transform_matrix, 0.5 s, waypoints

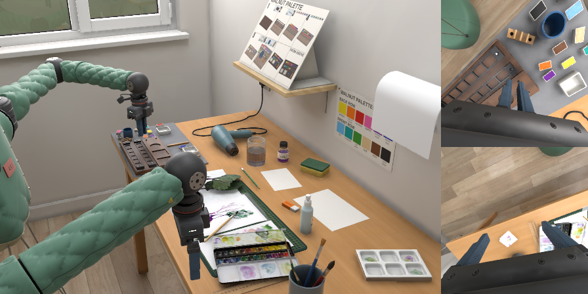R 608 -608 190, 0 0 -100, 0 100 0, 110. L 588 387 76, 0 0 -100, 70 71 0, 12. Base. Camera 483 -1450 857, 21 88 -43, 97 -24 -2
right matrix: -1.000 0.000 -0.002 0.608 0.000 1.000 0.001 -0.608 0.002 0.001 -1.000 0.190; gripper: 0.110
left matrix: -0.714 0.700 0.000 0.588 0.700 0.714 -0.004 0.387 -0.003 -0.003 -1.000 0.076; gripper: 0.012
base: 0.000 0.000 0.000

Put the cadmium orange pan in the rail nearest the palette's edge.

right matrix: -1.000 0.000 -0.002 0.608 0.000 1.000 0.001 -0.607 0.002 0.001 -1.000 0.191
left matrix: -0.940 0.341 0.000 0.602 0.341 0.940 0.002 0.462 0.001 0.001 -1.000 0.067
